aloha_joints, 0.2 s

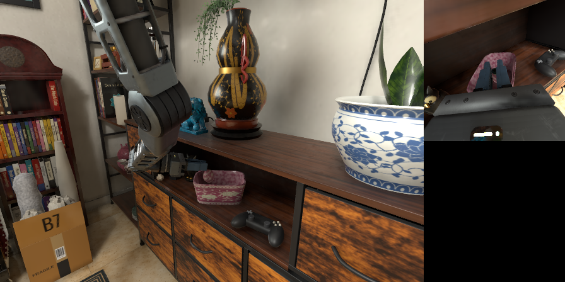R joints 19 23 -111 66 -46 -101 -55, 709 168 146, 86 -47 -19, -48 -88 -2, 15. Torso joints 442. Camera 235 -404 450, 65 71 -27, 74 -67 -1
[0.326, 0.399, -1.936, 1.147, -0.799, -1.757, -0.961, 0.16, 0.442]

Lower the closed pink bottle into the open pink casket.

[0.104, 0.377, -1.708, 0.944, -0.802, -1.715, -0.869, 0.00, 0.443]
